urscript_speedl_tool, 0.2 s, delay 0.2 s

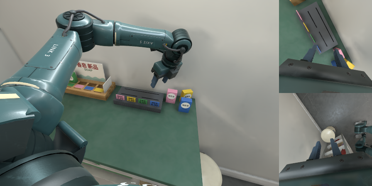R 457 300 98, 18 98 11, -60 20 -78, 32. L 88 332 469, -19 94 28, 83 0 55, 58. Base. Head 36 40. Camera 484, 0 64 77, 100 0 0

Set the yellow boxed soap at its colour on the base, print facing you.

speedl(in_tool([0.000, 0.000, 0.000, 0.00, 0.00, 0.00]), a=5) # right
rq_move(180) # right
speedl(in_tool([-0.083, 0.156, -0.008, -0.18, 0.17, 0.41]), a=5) # left
rq_move(121) # left
set_base([0.000, 0.000, 0.00])
set_head([0.00, 0.00])
